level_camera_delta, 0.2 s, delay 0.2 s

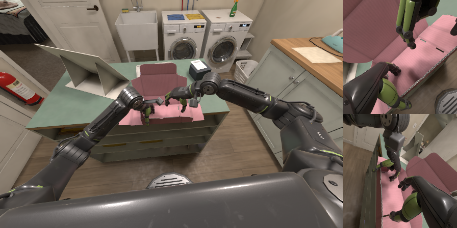R 19 457 367, -13 99 0, -88 -12 47, 70, tips 15 4 124, 24 89 125, 6 89 125, -10 40 66, -22 39 60. L -118 525 346, 3 97 -24, -9 -24 -97, 83, tips 15 3 124, 24 -97 125, 6 -93 125, -10 -40 66, -22 -39 60. Base. Head -6 55. Camera 1403, 0 82 58, 100 0 0

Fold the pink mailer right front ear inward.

R523502484497530513501t500500500i500500500m500500500r500500500l500500500 L499515497494500500513t500500500i501493499m501477499r500500500l500500500 B500500500
